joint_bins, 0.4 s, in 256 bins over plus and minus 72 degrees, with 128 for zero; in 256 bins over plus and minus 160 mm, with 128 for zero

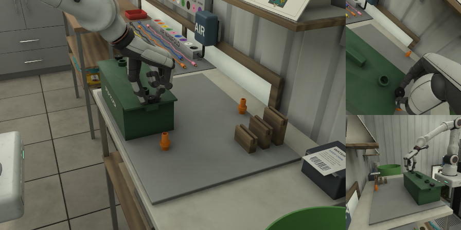R joints -1 -8 127 2 29 -21, 555 47 160, -1 0 -100, 99 14 -1, 10, tips 18 44 177, 23 89 178, 9 63 99, -14 58 89, -31 58 80. Torso joints 458. Base. Camera 321 -763 612, 30 80 -52, 94 -35 0

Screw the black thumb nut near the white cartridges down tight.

128 128 128 128 128 128 32 123 115 130 128 141 131 128 128 128 128 128 128 128 128 128 128 128 128 128
